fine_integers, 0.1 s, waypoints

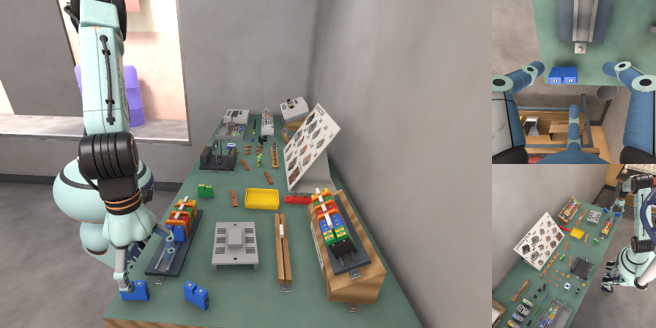R 184 -474 912, 2 -1 -100, 81 -59 2, 90, tips 0 -54 147, 45 26 147, -46 26 147. Base. Camera 369 -856 1328, 8 90 -44, 100 -8 1
18439,-47446,91186,27846,14211,267,8977,0,-5360,14674,4542,2614,14660,-4556,2639,14697,0,0,0

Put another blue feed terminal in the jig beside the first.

16388,-51006,91187,27850,14421,92,8997,0,-5399,14664,4534,2648,14659,-4525,2595,14708,-2,-34,-4
